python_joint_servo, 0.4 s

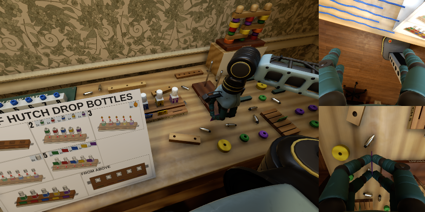R joints 77 109 -78 134 91 -86 39, 305 -406 95, 3 -3 -100, 97 -24 4, 0, tips 18 -7 130, 19 7 130, -19 7 131, -19 -6 131. L joints 31 115 -13 119 -62 96 -69, 328 403 242, 0 0 -100, 0 -100 0, 112, tips 19 66 131, 19 -66 131, -19 -66 131, -19 66 131. Torso joints 680. Base. Head -30 48. Camera 119 -40 519, 58 -34 -74, -51 -86 0
right.servo_j([1.348, 1.898, -1.354, 2.336, 1.586, -1.508, 0.687])
right.gripper.move(0.000)
right.move_thumb(0.018, -0.007, 0.130)
right.move_index(0.019, 0.007, 0.130)
right.move_middle(-0.019, 0.007, 0.131)
right.move_ring(-0.019, -0.006, 0.131)
left.servo_j([0.542, 2.000, -0.229, 2.076, -1.078, 1.684, -1.203])
left.gripper.move(0.112)
left.move_thumb(0.019, 0.066, 0.131)
left.move_index(0.019, -0.066, 0.131)
left.move_middle(-0.019, -0.066, 0.131)
left.move_ring(-0.019, 0.066, 0.131)
torso.move(0.680)
base.move(0.000, 0.000, 0.000)
head.move(-0.531, 0.830)

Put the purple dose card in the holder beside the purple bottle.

right.servo_j([1.304, 1.342, -1.318, 2.049, 1.459, -1.560, 0.946])
right.move_thumb(0.018, -0.003, 0.128)
right.move_index(0.019, -0.001, 0.126)
right.move_middle(-0.019, -0.002, 0.126)
right.move_ring(-0.019, 0.003, 0.126)
left.servo_j([0.546, 2.001, -0.232, 2.077, -1.077, 1.684, -1.203])
